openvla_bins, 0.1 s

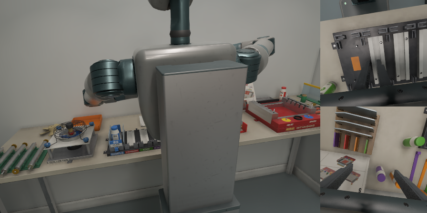R 282 -81 1298, 6 93 38, -98 12 -15, 128. L -5 140 1116, 5 92 38, -98 11 -14, 20. Base. Camera 601, -6 -92 -38

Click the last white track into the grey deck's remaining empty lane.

128 128 128 128 128 128 255 123 122 135 128 128 128 40 128 128 128
